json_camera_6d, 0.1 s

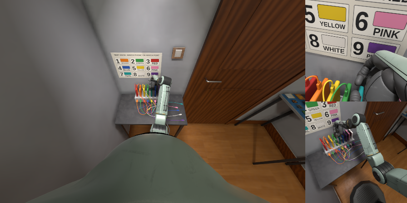R -25 -148 937, -48 43 76, 12 -83 54, 5, tips 22 38 128, 25 72 130, 8 53 81, -13 50 72. Base. Camera 1644, 0 -58 -82
{"arm": {"position": [-0.025, -0.148, 0.937], "rotation": [-0.868, -0.351, -0.351, 0.118, -0.833, 0.541], "gripper": 0.005, "thumb": [0.022, 0.038, 0.128], "index": [0.025, 0.072, 0.130], "middle": [0.008, 0.053, 0.081], "ring": [-0.013, 0.050, 0.072]}, "base": [0.000, 0.000, 0.000]}

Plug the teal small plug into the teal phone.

{"arm": {"position": [-0.024, -0.148, 0.938], "rotation": [-0.868, -0.351, -0.351, 0.117, -0.831, 0.543], "gripper": 0.005, "thumb": [0.023, 0.040, 0.128], "index": [0.024, 0.075, 0.130], "middle": [0.008, 0.053, 0.084], "ring": [-0.013, 0.049, 0.075]}, "base": [0.000, 0.000, 0.000]}
